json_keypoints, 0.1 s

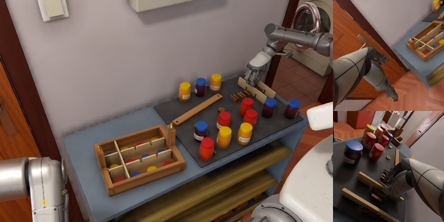R 608 -534 81, 1 5 -100, 15 99 5, 16, tips 16 35 135, 26 67 136, 6 67 135, -11 43 71. L 547 516 265, 0 0 -100, -94 34 0, 104, tips 9 10 133, 25 -112 135, 7 -113 135, -11 -113 131. Base. Camera 18 555 944, 55 -49 -68, -65 -76 2
{"right": {"points": [607.6, -539.8, 200.5, 605.8, -551.6, 79.8, 611.2, -516.5, 81.5], "thumb": [15.9, 34.9, 134.5], "index": [26.0, 66.6, 135.7], "middle": [6.5, 66.7, 135.2], "ring": [-10.7, 43.2, 71.0]}, "left": {"points": [547.3, 515.9, 385.4, 489.3, 537.4, 265.4, 605.5, 494.8, 265.4], "thumb": [8.8, 9.9, 133.1], "index": [24.9, -112.5, 134.8], "middle": [6.5, -112.6, 135.3], "ring": [-11.3, -113.2, 131.3]}, "base": [0.0, 0.0, 0.000]}

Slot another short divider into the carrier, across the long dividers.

{"right": {"points": [609.0, -541.1, 189.6, 607.1, -552.8, 68.9, 612.5, -517.7, 70.6], "thumb": [15.8, 34.2, 134.5], "index": [25.9, 66.5, 135.7], "ring": [-10.7, 43.2, 71.1]}, "left": {"points": [547.3, 515.9, 385.4, 489.3, 537.3, 265.4, 605.5, 494.8, 265.4]}}
